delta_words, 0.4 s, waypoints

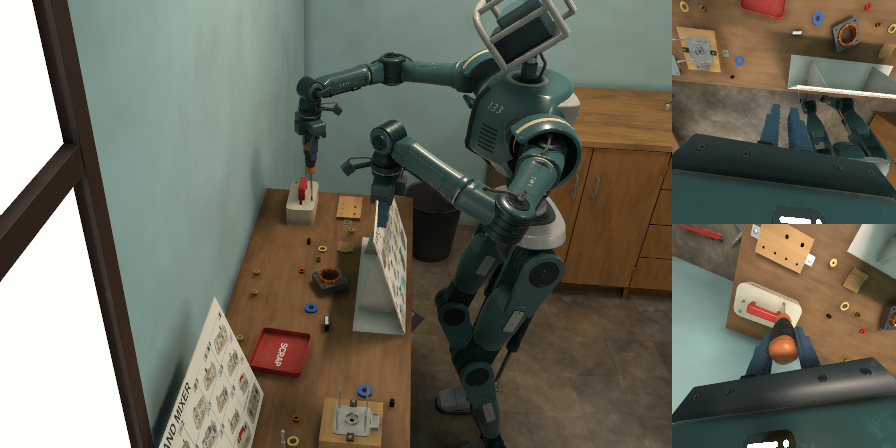R -59 1041 1897, 0 100 2, 51 2 -86, 30. L 123 903 1340, 0 100 0, 22 0 98, 13. Base. Camera 1275, 1 56 83, 100 -2 0

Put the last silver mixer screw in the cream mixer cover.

R down 4 away 2 cw 43 close 30 L right 0 B500500500
